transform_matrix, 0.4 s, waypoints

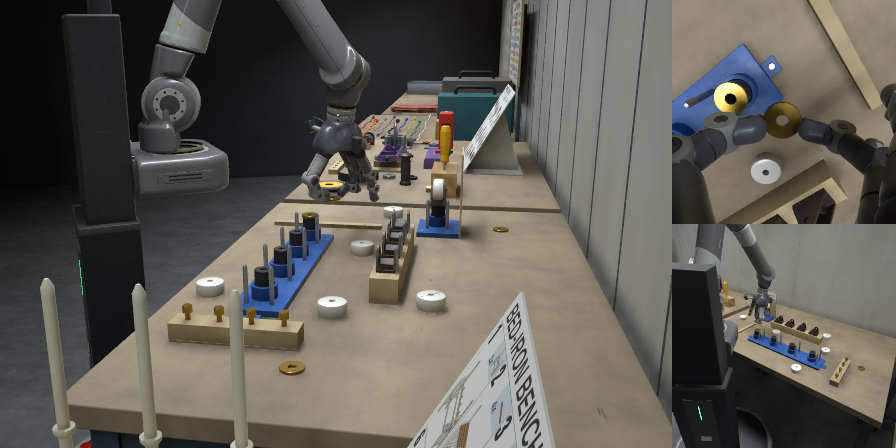R 369 -172 100, -3 17 -99, 95 30 2, 26, tips 0 -27 158, 30 96 176, 0 22 160, -30 96 176. Base. Camera -207 -1558 443, 37 89 -26, 92 -39 -1
matrix: -0.303 0.953 -0.028 0.369 0.938 0.303 0.167 -0.172 0.168 0.025 -0.986 0.100; gripper: 0.026; thumb: 0.000 -0.027 0.158; index: 0.030 0.096 0.176; middle: 0.000 0.022 0.160; ring: -0.030 0.096 0.176
base: 0.000 0.000 0.000

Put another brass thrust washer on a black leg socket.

matrix: 0.168 0.984 0.055 0.286 0.958 -0.176 0.226 -0.248 0.232 0.014 -0.973 0.107; gripper: 0.012; thumb: 0.000 -0.021 0.155; middle: 0.000 0.012 0.155; ring: -0.030 0.095 0.176
